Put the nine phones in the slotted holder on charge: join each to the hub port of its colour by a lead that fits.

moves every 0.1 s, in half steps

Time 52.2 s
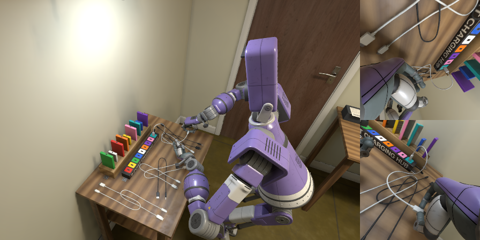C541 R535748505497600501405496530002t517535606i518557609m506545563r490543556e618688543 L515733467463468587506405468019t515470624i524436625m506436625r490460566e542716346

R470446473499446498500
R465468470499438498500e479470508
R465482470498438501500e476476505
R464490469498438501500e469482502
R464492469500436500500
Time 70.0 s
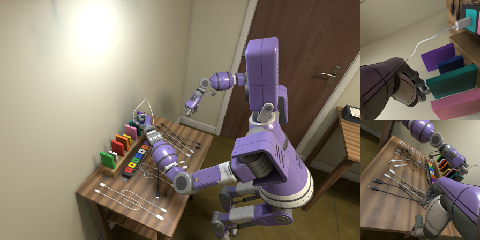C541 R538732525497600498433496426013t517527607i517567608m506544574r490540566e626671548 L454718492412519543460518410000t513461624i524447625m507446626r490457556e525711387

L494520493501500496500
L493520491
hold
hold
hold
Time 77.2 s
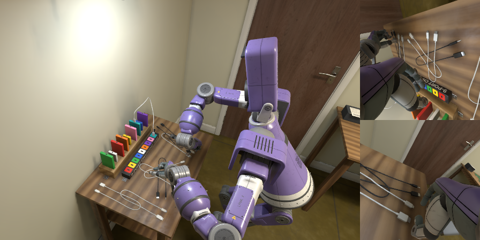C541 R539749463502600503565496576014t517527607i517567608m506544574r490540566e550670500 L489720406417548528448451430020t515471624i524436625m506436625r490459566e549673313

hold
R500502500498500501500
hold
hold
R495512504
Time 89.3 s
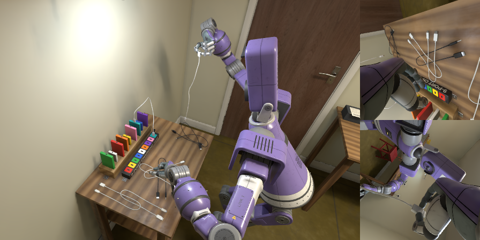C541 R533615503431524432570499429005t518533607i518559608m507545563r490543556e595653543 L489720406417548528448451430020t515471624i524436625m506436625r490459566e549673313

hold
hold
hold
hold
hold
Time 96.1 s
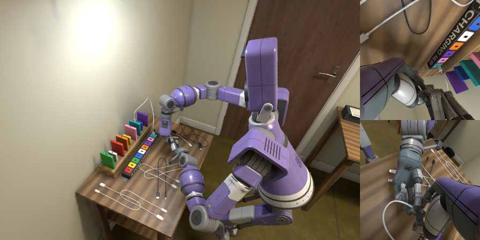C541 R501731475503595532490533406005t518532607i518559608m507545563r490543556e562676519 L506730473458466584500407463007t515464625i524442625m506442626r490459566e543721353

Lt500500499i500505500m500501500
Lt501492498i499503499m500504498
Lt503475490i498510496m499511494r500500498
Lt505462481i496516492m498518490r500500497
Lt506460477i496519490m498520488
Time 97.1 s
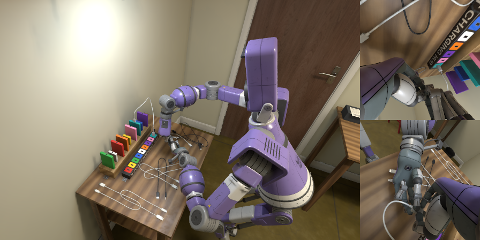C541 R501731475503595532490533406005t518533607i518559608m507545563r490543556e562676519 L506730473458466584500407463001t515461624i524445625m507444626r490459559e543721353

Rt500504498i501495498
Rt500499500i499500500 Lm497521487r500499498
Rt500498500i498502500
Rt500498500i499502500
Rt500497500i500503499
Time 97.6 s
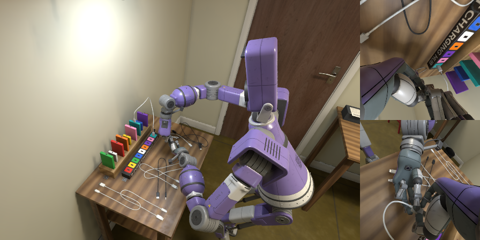C541 R501731475503595532490533406008t518530607i518561608m507545563r490543556e562676519 L505730473458466584500407463001t515461624i524445625m507444626r490457557e543721353

Rt500495500i499507500m500500502r500499502
Rt499495501i499508500m500499506r500499505
Rt499497500i499505500r500499505
Rt500499499m500500506r500499506
Rt500500499m500500506r500499505
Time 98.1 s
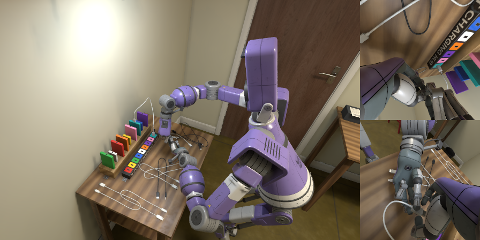C541 R501731475503595532490532406016t517525607i517568608m507544570r490541563e563676519 L505730473458466584500407463001t515461624i524445625m507444626r490457557e543721353

Rr500499504
hold
Rr500500501
R498498501r500500501
R493488498
R489478499
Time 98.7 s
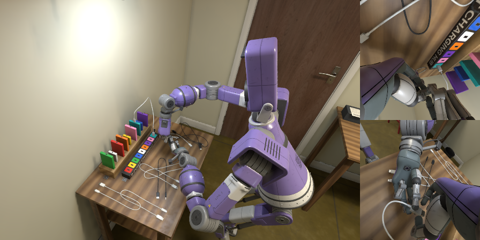C541 R501730475503595532490532406016t517525607i517568608m507544574r490540566e562676518 L506730473458466584500407463001t515461624i524445625m507444626r490457557e543721353

R488468510e493476498
R494464529500502500500
R506458557498506501500 L497500503504496491500
R522460577494512502500 L491502507509492481500
R548480588487522506500 L487502512515488471500
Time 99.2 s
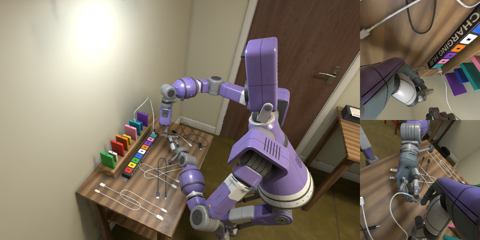C541 R502720487504595530484530406016t517525607i517568608m507544574r490540566e566671523 L504731474452467581493409459001t515461624i524445625m507444626r490457557e544722354

R570508595483532507500e610514589 L483502515518484462500
R582526593479536508500e630520586 L482500518521482455500
R583526589480538510500e636518572 L480500516522480452500
R585526588480538510500e641514558 L478500517524478452500
R586528590479538508500e641506543 L476498517523478450500
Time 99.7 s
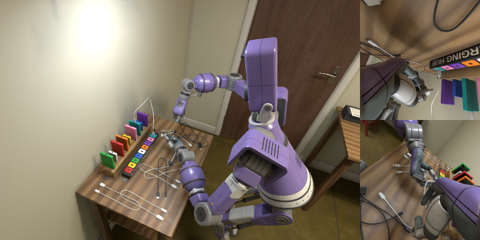C541 R523726509503599511452511413016t517525607i517568608m507544574r490540566e597675543 L498731478428477566468427439001t515461624i524445625m507444626r490457557e550729362

R581526587479536508500 L476498519523480450500
R572524579481534507500 L476496517523480450500e531522552
R559520562485526506500 L476498517525478449500e534522555
R545514548489520505500 L476498517525478449500e530518556
R524508525 L474498518524480452500e517510551
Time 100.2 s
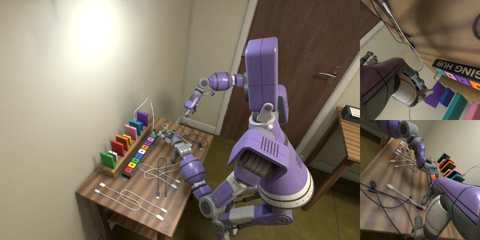C541 R538731525498600498433497426016t517525607i517568608m507544574r490540566e624673547 L491731481412500548456460420001t515461624i524445625m507444626r490457557e557734375

L474498518523480450500e505504546
L473496516523480450500e490496538
L473496516522480452500t507462479m497522487r500499499e482492532
L473504516521482457500e478490525
L471512516518484462500e474488518
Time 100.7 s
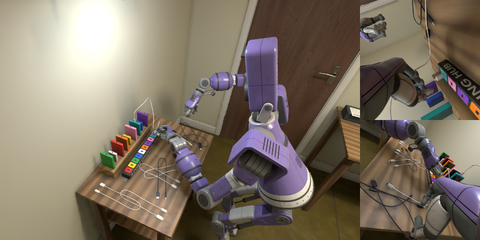C541 R538732525498600498432497426016t517525607i517568608m507544574r490540566e625673547 L484733485411529536461495408001t515461624i524445625m507444626r490457556e554733385

L473528514511488474500e473486506
L476542511507494488500e473486499
L479548508e481490497
L483540505
L488524503
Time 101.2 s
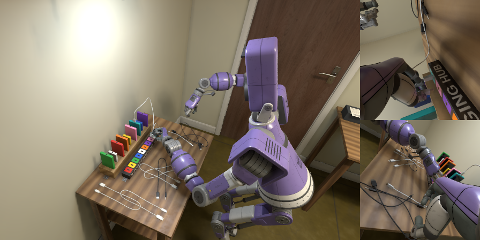C541 R538732525498600498433497426016t517525607i517568608m507544574r490540566e625673547 L479743487413535534464502407001t515461624i524445625m507444626r490457556e549730386

L496510501
L500502500499500498500
hold
hold
hold
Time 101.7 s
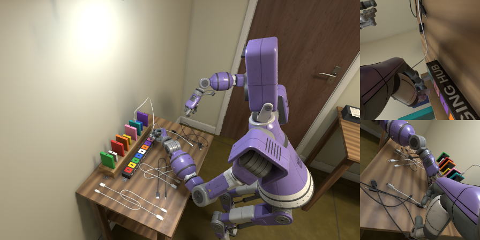C541 R538732525498600498433497426016t517525607i517568608m507544574r490540566e625673547 L478743487413536534464502407001t515461624i524445625m507444626r490457556e548730386

L501498502498506499500
L501498502495510497500
L498498501493512498500
L500502500493512496500
L499504498495508497500
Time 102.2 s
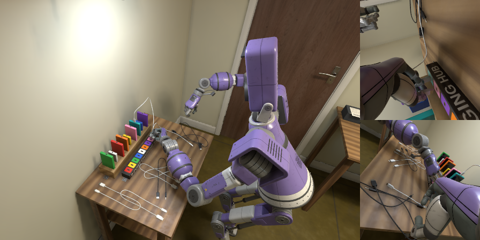C541 R538732525498600498433497426016t517525607i517568608m507544574r490540566e625673547 L479743488417539540457499410001t515461624i524445625m507444626r490457556e542726383

L499508498
L500512500
L502510499
L504508499
L505504496
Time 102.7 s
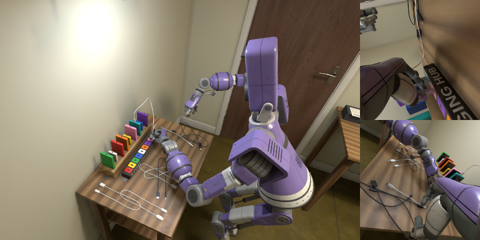C541 R538732525498600498433497426016t517525607i517568608m507544574r490540566e625673547 L479745488417539540456499410001t516461624i524445625m507445625r490457556e541726382

L507502496499500496500
L505502496495500489500
L494502502489500476500
L487500504484500465500
L490502503488500472500
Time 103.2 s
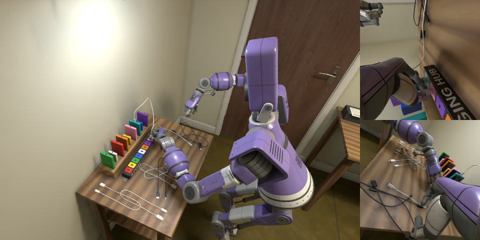C541 R538732525498600498433497426016t517525607i517568608m507544574r490540566e625673547 L478745488425555537456500410001t516461624i524445625m507445625r490457556e537723384

hold
hold
hold
hold
hold
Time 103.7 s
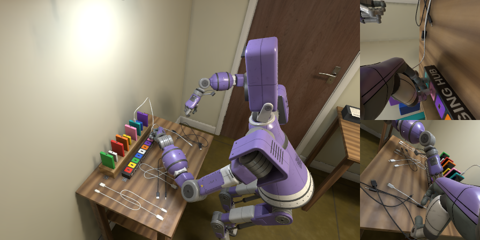C541 R538732525498600498433497426016t517525607i517568608m507544574r490540566e625673547 L478746488426557536456500410001t516461624i524445625m507445625r490457556e535721385

hold
L501508498t506459475i495522488m497522486
L501512498t506458475i495523488
L501516496
L500518494
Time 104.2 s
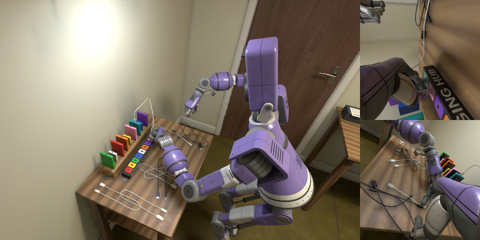C541 R538732525498600498433497426016t517525607i517568608m507544574r490540566e625673547 L478746488426557537456501410001t515461624i523445625m507445625r490457556e536722385

L498520494
L498522494
hold
hold
hold
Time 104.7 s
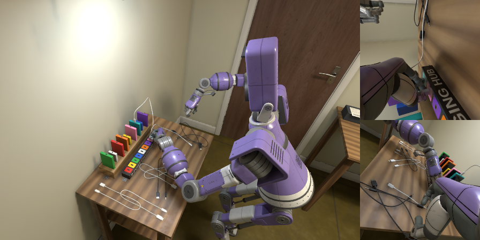C541 R538732525498600498433497426016t517525607i517568608m507544574r490540566e625673547 L478747488426557537456501410001t515461624i523445625m507445625r490457556e536722385

hold
hold
hold
hold
hold
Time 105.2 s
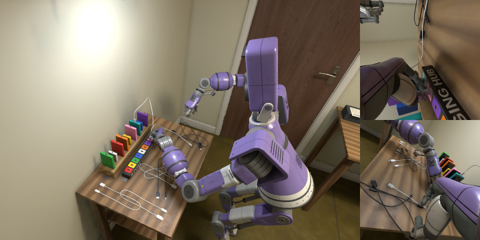C541 R538732525498600498433497426016t517525607i517568608m507544574r490540566e625673547 L478747488426557537456501410001t515461624i523445625m507445625r490457556e536722385

hold
hold
L500516494
hold
L498518494
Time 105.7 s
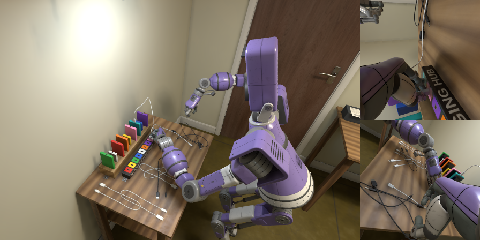C541 R538732525498600498433497426016t517525607i517568608m507544574r490540566e625673547 L478747488426557537456501410001t515461624i523445625m507445625r490457556e536722385

L498516494t505467483i497518491m498517490
L500510494t501488496i499506498m499506497
L500504494t500501500i500499500m500499500
L500502494t500501500i499499500
L498498494t500502500i500499500m500499500
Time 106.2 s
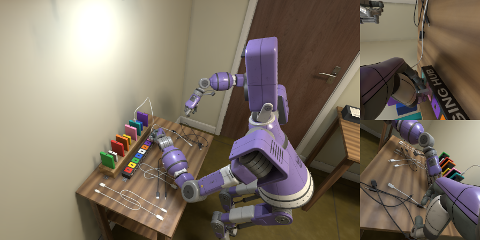C541 R538732525498600498433497426016t517525607i517568608m507544574r490540566e625673547 L478748487427558536456500410006t514463624i523441626m507442626r490457556e536722384

Lt500502500i500499499m500499499
L499498498t500506500i500496499m500496499r500501502
L509492493i500496499m500496499r500501505
L521484488t501504500i500496499r500501505
L526480476i501500500m500499500r500501505
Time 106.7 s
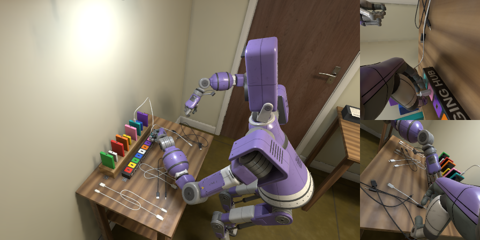C541 R538731525498600498433497426016t517525607i517568608m507544574r490540566e625673547 L480745485427558536456500410017t515469624i523436625m507437625r490458561e536722383

L528478465r500501505
L528472444r500501504
L533466426r500501503
L534464414
L534464414e520494415
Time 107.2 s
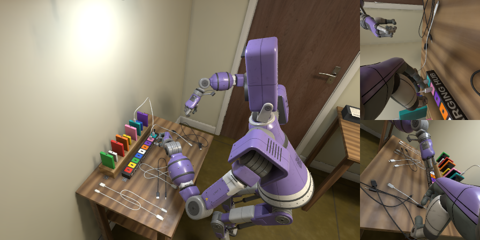C541 R538732525498600498433497426016t517525607i517568608m507544574r490540566e625673547 L488737468427558536456500410016t515469624i524438625m507437625r490459566e540723367

L528470428e516492431
L519478449e511492449
L509488473e505494472
Le502496491
hold
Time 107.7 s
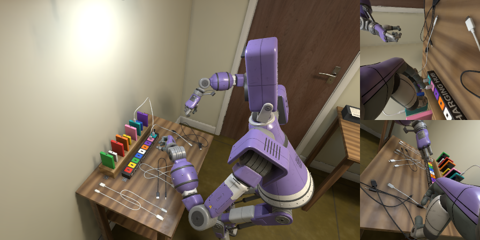C541 R538731525498600498433497426016t517525607i517568608m507544574r490540566e625673547 L492733459427558536456500410016t515469624i524438625m507437625r490459566e543722356

hold
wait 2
L513502509496504493500t500502500i500499500m500499500
R502502499 L526502520489508482500
L543502534484510471500t500501500
L554504543480512464500
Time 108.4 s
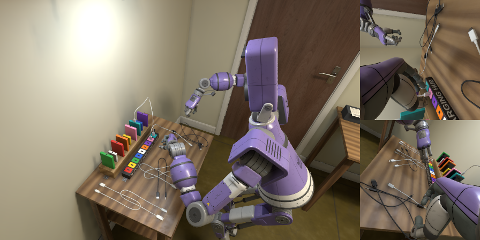C541 R538732525498600498433497426016t517525607i517568608m507544574r490540566e626673547 L497734463435567535452500412019t515470624i524437625m507436625r490459566e539721360

L567506552474516458500
L569506553471518456500
L573506559472518454500
L573508559472518452500
L573508559472518452500
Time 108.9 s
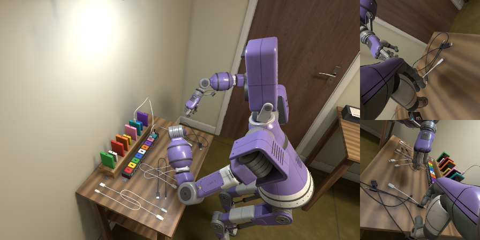C541 R538732525498600498433497426016t517525607i517568608m507544574r490540566e626673547 L516737476471593523440501420019t515470624i524437625m507436625r490459566e531717382

L573512559472518454500
L568524556476516459500
L564536551478514465500
L548540538485508475500
L535534528491504484500
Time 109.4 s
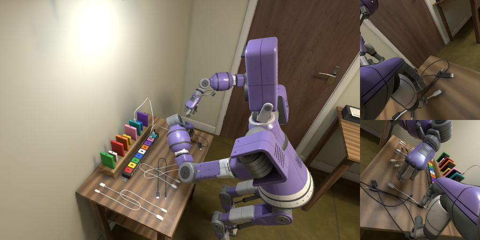C541 R538732525498600498433497426016t517525607i517568608m507544574r490540566e626673547 L534744489506600504431507428019t515470624i524437625m507436625r490459566e532714404

L518520512496502493500
L507508504
hold
L498500501
L499502498
L503514495
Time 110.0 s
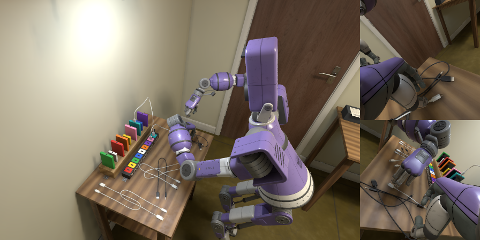C541 R538732525498600498433497426016t517525607i517568608m507544574r490540566e626673547 L536747491509600502431508428019t515470624i524437625m507436625r490459566e534714406

L508528492
L509538489
L509536489
L506530492
L503522497
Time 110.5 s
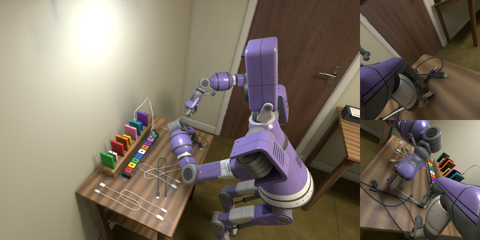C541 R538732525498600498433497426016t517525607i517568608m507544574r490540566e626673547 L538754488509600502431508428019t515470624i524437625m507436625r490459566e536718403

L500518500
L500516500t500498500i500502500m500503500
L500512500t500495500i500504500m500505500
Li500504500
Lt500495500i500504500m500505500
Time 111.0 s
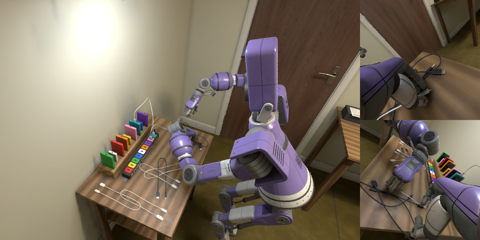C541 R538732525498600498433497426016t517525607i517568608m507544574r490540566e626673547 L538757488509600502431508428013t515468624i524440625m507440625r490459566e537718403

Lt500495500i500504500m500505500
Lt500495500i500505500m500505500
Lt500499500i500505500m499500500
Lt500496499i499501500m499502499
Lt500489497i499502499m499505498r500500499
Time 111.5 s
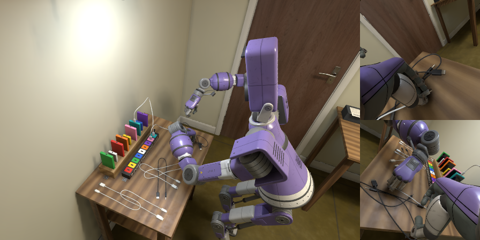C541 R538732525498600498433497426016t517525607i517568608m507544574r490540566e626673547 L538757488509600502431508428009t515468625i524444626m506443626r490459566e537718403

Lr500500498
Li499503499r500500497
hold
hold
L500500500t500495498i500502499m500502499
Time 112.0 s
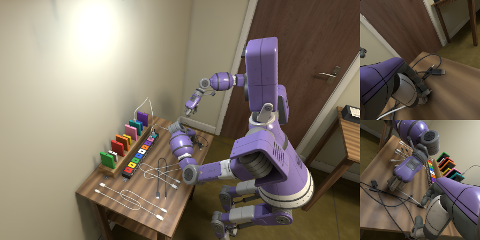C541 R538732525498600498433497426016t517525607i517568608m507544574r490540566e626673547 L538757488509600502431508428007t515466625i523444625m506444626r490459563e537719403

L500496500t501500500i501500500m500500501r500500501
Lt500501500i500498500m500499500
L500498500t500503500i500497500m500498500
Lt500503500i500497500m500497499
L500496500t500504500i500496500m500495500
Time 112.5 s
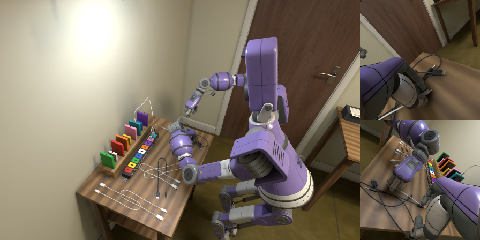C541 R538732525498600498433497426016t517525607i517568608m507544574r490540566e626673547 L538757488509600502431508428012t515469625i524442625m506442625r490459564e537718403

L500478500t500507500i500491500m500490500r500500501
L500458500t500505500m500492500r500500502
L500446500t500502500
L500448500
L500466500
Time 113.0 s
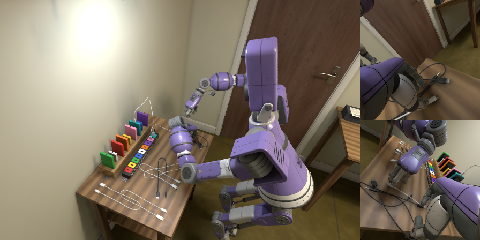C541 R538732525498600498433497426016t517525607i517568608m507544574r490540566e626673547 L538746488509600503431508428025t515473625i524433625m506433625r490459566e534716404

L500488500
hold
hold
hold
hold
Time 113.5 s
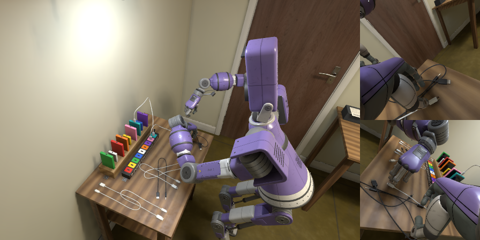C541 R538732525498600498433497426016t517525607i517568608m507544574r490540566e626673547 L538745488509600502431508428025t515473625i524433625m506433625r490459566e534716404

R501502496498490501500t500501500i500499500 L496498495503508512500t500497499
R501502489498478501500t501505498i501495498m500500499r500500499 L492494488506514523500t500490498i500503500m500503499
R501504481500462500500t500502500i500497500m500500501r500499500 L490492480509518533500t500498500i500502500m500502500
R500506477500452500500t500503499i500496499m499500500r500500499 L487492477509520539500t500496499m500502499
R501506475500444500500t500508498i501492497m500500498r500500498 L486490473511526545500t501489497i499506498m500506498r500500498
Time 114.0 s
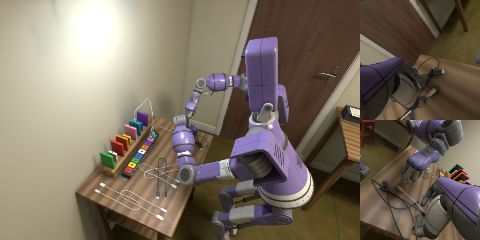C541 R539733521499600496456496410010t517529606i518564607m506544574r490540565e620675547 L535744484485598509421493439017t515467624i524435625m506436625r490459566e532715400

R503506474500440500500t500499500i500499500m500500501r500501500 L483490469512528549500t500502500i500501500m500501500r500500501
R503506472500438500500t500498501i499503501m500500501r500500501 L483490468512530551500
R502506470500438500500i499505502e443508491 L480492466513530553500t499508502
R502506470500438500500 L480492466513530553500
R503506472502438499500 L480492466513530553500
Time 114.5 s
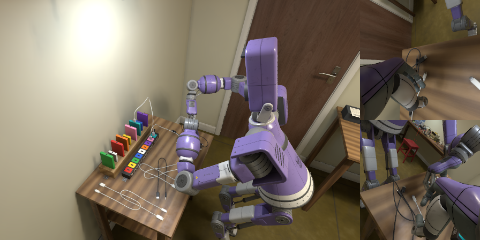C541 R539734514500600496509496400011t517529606i517565608m506543574r490540566e607679545 L529741477448581528418462458018t515470624i524436625m506436625r490459566e527714389

R503508472500436500500 L480492466513530553500
R503508472500438500500 L480494466513530553500
R503508472500438500500 L480494466512530551500
R503506472502440499500 L478494467512528551500
R503506472502440499500e450500479 L476494467512528551500
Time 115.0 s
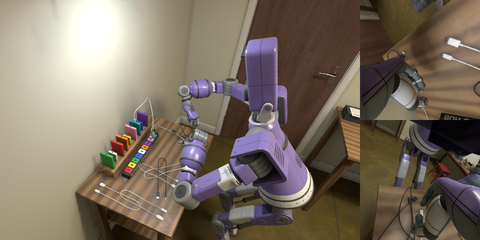C541 R540736507502600497560496420011t517529606i517565608m506543574r490540566e593682540 L523738469428547552434430471019t515470624i524436625m506436625r490459566e525711373

R503506472500440500500e452498478 L476496467513530553500
R503504472500438500500e450490479 L474496468513530553500
R503506472500438500500e451476481 L474496468512528551500
R503504472500438500500e449460481 L474494466513530553500
R503504472500438500500e448450479 L474494466513530553500
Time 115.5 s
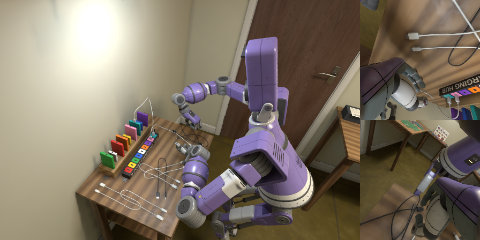C541 R541737501503600498593496463011t517529606i517565608m506543574r490540566e581677535 L516735462433507574465409476019t515470624i524436625m506436625r490459566e528707353

R503504472502440499500e452458476 L472496466515530552500
R503504472502438499500e455462473 L470494469514528550500
R503504472500438500500e461474473 L473494470511526547500
R503504472500438500500e463474473 L476494475510524543500
R503504474500438500500e465474472 L478496479508520537500
